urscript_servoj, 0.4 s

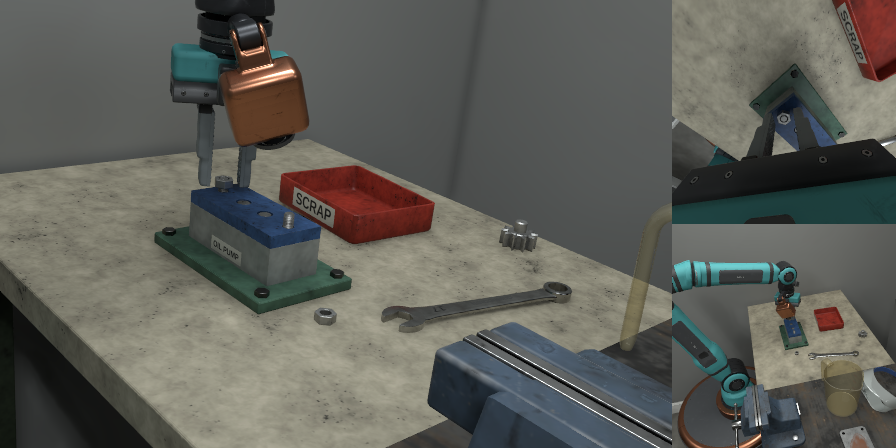R joints -13 -25 130 0 76 130, 386 73 80, 0 0 -100, 89 -46 0, 27. Camera -76 -586 339, 64 68 -35, 75 -65 11
servoj([-0.2202, -0.4336, 2.2606, -0.0009, 1.3184, 2.2685])
rq_move(192)

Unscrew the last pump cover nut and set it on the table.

servoj([-0.2194, -0.4366, 2.2621, 0.0010, 1.3163, 2.0106])
rq_move(246)
